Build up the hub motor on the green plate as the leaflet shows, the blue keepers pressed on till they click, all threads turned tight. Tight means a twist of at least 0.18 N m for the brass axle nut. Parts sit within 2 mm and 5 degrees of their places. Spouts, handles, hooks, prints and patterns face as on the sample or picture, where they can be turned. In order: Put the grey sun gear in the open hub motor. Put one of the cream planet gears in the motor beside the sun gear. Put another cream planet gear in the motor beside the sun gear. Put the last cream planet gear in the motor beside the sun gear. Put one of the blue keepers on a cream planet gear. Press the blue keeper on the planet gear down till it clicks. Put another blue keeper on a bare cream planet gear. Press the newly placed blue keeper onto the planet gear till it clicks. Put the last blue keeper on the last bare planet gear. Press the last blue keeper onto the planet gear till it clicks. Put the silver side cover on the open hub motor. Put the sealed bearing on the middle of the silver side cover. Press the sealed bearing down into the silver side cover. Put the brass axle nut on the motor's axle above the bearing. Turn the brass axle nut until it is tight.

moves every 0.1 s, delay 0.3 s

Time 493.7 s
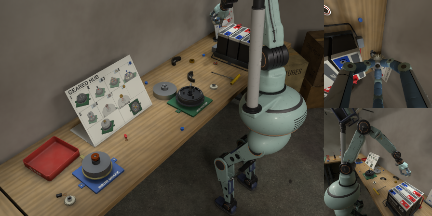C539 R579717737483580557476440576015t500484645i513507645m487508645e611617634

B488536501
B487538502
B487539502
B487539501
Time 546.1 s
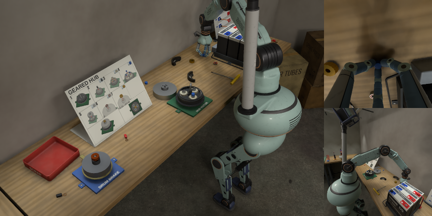C539 R564778736500600500598500517013t500485646i513507646m488507646e588661674

R500488499
R499479494501499500500
R497472488503498500500
R494470478506496501500
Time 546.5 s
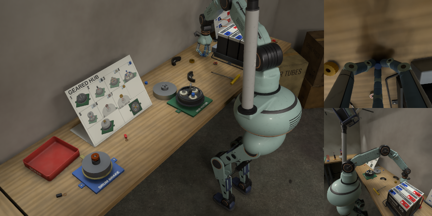C539 R564777736500600500598500517012t500485646i513507645m488506646e588661674

R493471468508493502500
R492474462509491502500
R491478460509490502500t500510495i489493494m511494494
R491481459508489503500
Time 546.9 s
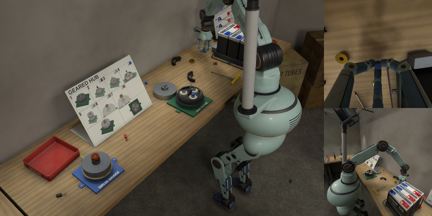C539 R563768733499600504598500520012t500485646i513507645m488506646e589649666

R491482458508488503500
R491484457507488502500
R491486457505487502500
R491487457504487502500
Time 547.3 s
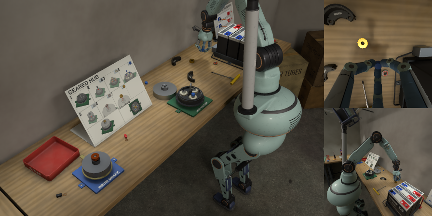C539 R559756714493598518594500535012t500485646i513507645m488506646e590632650

R491488457503487502500
R490489456503486501500
R490490457502485500500
R490490457501484499500
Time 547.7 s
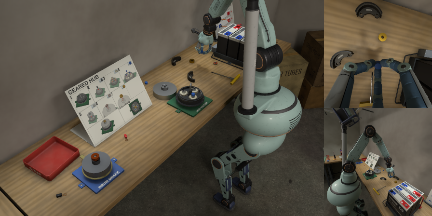C539 R556749695485595526585499553012t500485646i513507645m488506646e594621635

R489491458500484499500
R489493458499484498500
R490494458498484497500
R490494458497484497500
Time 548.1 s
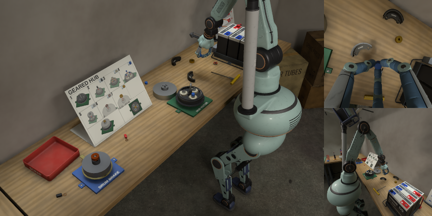C539 R552745676479594526571497570012t500485646i513507645m488506646e598615623

R490495459496483496500
R490495461496483495500
R490497462496484495500
R490498462496484494500i490492494m510494494
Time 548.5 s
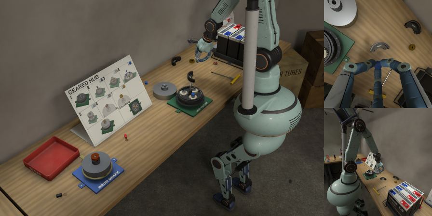C539 R549742657477595519552496586012t500485646i513507645m488506646e603611614

R490499463495484493500
R490500465495484493500
R490502466496484493500
R491504468497486492500
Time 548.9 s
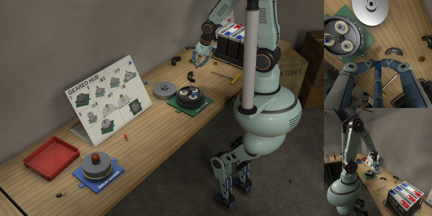C539 R545740639481598509528496596012t500485646i513507645m488506646e604610611

R492507469498488492500
R493510475498490493500
R495511481499493494500
R497510489499496497500
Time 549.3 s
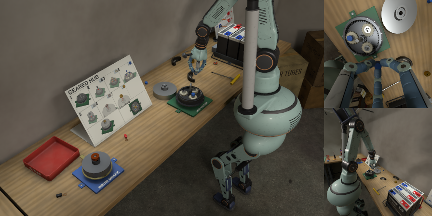C539 R542741624492600502505499600012t500485646i513506645m489506645e600611610

R499509495499498499500
R500505499
hold
hold
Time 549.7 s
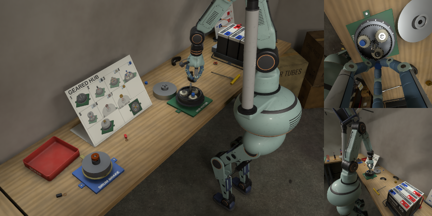C539 R540745615500600500493500600012t500485646i513506645m489506645e592614610

hold
R500500500
hold
Ri489494494m509493495
hold
R500501500
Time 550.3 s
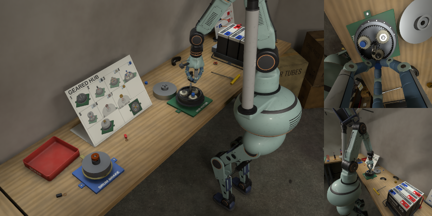C539 R540747615500600500493500600012t500485646i513506645m489506645e591614610

R500505500
R501510501498500500500
R501516502496500499500
R502519503496500499500
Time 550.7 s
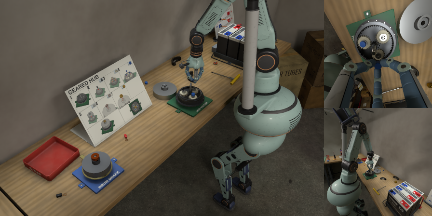C539 R540747615500600500493500600012t500485646i513507645m488506646e590614610

R501517502497500500500
R501513500
R500509499
R500507499
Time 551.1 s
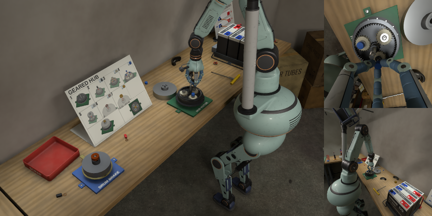C539 R541754616501600495493505600012t500485646i513507645m488506646e585617613

R500506500
R500504500
R500502500
hold
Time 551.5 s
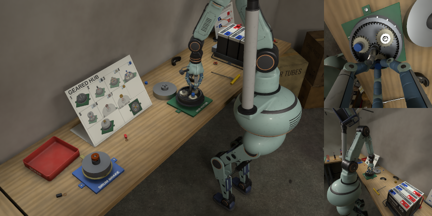C539 R541758616501600494493506600012t500485646i513507645m488506646e581619614

hold
Rt500505498i495496498m505497498
R500500500500499500500t500501500i499500500m501500500
Rt500498500i502501500m498501500
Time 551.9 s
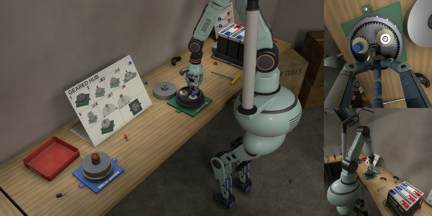C539 R541759616501600494493506600012t500485646i513507645m488506646e580620614

R500501500500501500500t500496500i503502500m496502500
Rt500496499i504502499
Rt500497500i503501500
Rt500498500i502501500m497502500
